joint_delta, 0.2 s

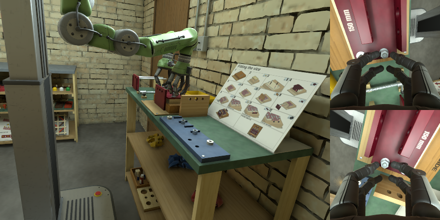R joints -10 -6 75 36 131 140 115, 509 -100 956, -9 8 -99, 93 37 -6, 25, tips 18 -20 147, 18 21 146, -18 16 145, -18 -14 145. L joints -11 -3 72 36 63 -146 62, 504 94 956, -14 -5 -99, -98 16 13, 22, tips 19 18 145, 18 -20 148, -18 -10 144, -18 11 144. Torso joints 773. Base. Camera 93 -975 1153, 37 88 -29, 93 -36 8

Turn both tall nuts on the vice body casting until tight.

R508436528549587404278499t500500500i500499501m500503501r500496502 L496517553391494504790501t500500500i500500499m500492502r500505502 B500500500
